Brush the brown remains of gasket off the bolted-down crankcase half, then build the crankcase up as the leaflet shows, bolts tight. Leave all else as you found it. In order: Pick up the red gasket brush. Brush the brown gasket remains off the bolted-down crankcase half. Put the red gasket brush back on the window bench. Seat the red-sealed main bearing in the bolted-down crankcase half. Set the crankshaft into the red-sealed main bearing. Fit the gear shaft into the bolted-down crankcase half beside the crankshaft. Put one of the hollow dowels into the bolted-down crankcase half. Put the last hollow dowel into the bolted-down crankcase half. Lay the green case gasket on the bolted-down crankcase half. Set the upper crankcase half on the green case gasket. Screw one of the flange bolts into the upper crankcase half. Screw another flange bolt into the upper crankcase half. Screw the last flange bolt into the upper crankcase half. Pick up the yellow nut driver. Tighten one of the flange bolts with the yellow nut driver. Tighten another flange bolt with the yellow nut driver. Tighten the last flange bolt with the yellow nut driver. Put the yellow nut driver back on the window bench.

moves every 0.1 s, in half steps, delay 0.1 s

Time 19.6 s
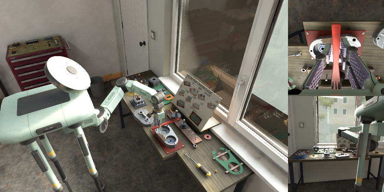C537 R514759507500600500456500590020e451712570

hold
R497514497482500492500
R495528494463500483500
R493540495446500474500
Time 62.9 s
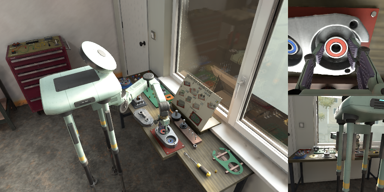C537 R526793525500600500455500589056e500729612

R500498500
R500490500
R499484499
R500484500
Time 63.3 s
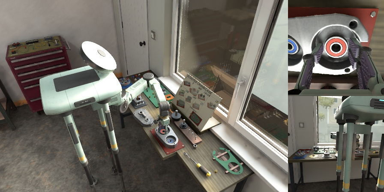C537 R526792525500600500455500589057e500729612

R500490500500500500467
hold
hold
hold
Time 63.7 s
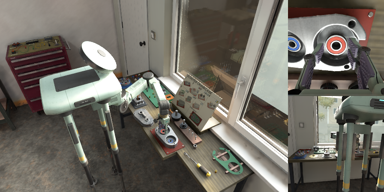C537 R526790525501600500455500589051e500727612

hold
hold
R500504500
R500512500
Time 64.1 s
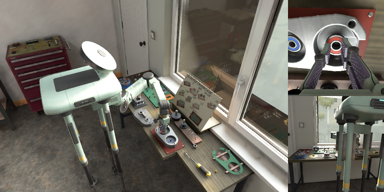C537 R526790525501600500455500589024e500727612

R500516500
R500520500
R500528500
R500532500
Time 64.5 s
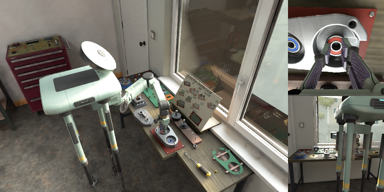C537 R526791525501600500455501589024e500728612

R500536500
R500538500
hold
hold
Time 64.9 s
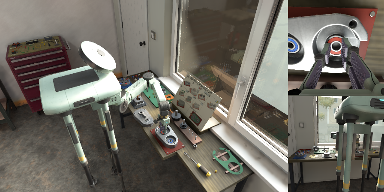C537 R526791525500600500455500589024e500728612

R500520500499500501490
R500504500
R500500500
R499498501500502500504
R499486501
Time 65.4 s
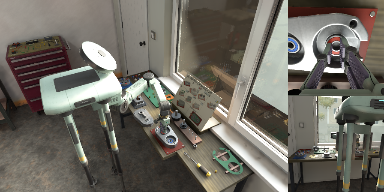C537 R526791525500600500455500589013e500728612

R500472500
R501450499
R501434501500498500500
R505430509
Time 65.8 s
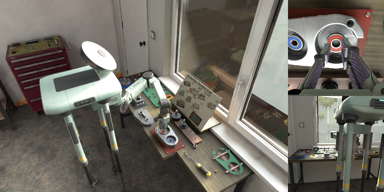C537 R526785525500600500456500590024e499725612

R515436519500496500516
R529444538500490500500
R544458557500486500500
R558476575500480500500
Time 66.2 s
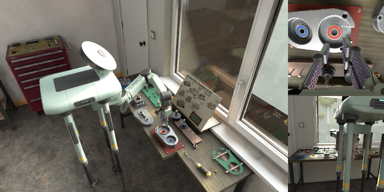C537 R529771530500600500452500588031e496719613

R563494583500478500500
R566500586501478499500
R567500585501480499500
R562502579501480499500
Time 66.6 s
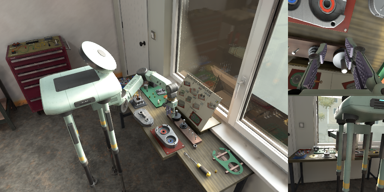C537 R543767547500600499439500579040e488719618

R552502569501482499500
R537500550501488499500
R525500534501492499500
R512502513
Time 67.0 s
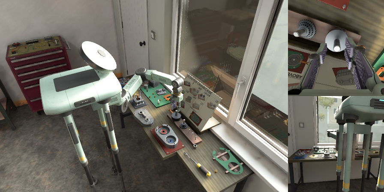C537 R554767562500600499429500571040e486720620

hold
hold
R500500500
R500502500500500500492
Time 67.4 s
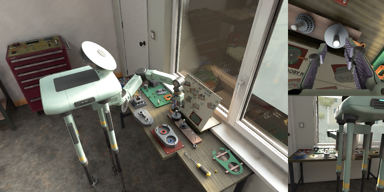C537 R556768564500600500428500570040e486720620

R500510500
R499522499
R499530499
R500534500
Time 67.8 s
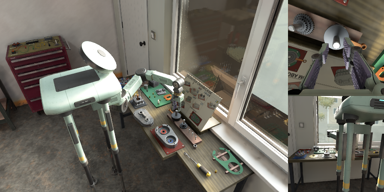C537 R555771564500600500428500570032e486721620

R500536500
R500534500
R500530500
R500524500
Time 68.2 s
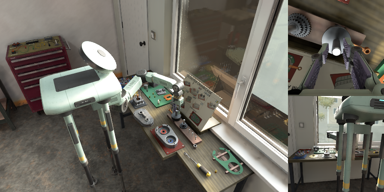C537 R555778564500600500428500570032e486725621

R500514500
hold
hold
R500500500500500500468
hold
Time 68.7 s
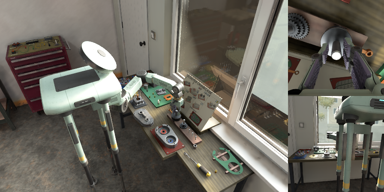C537 R555781564500600500428500570032e486727621

hold
hold
hold
hold
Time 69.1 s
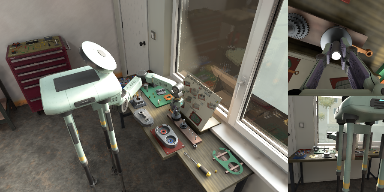C537 R555781564500600500428500570019e486727621

hold
hold
hold
hold
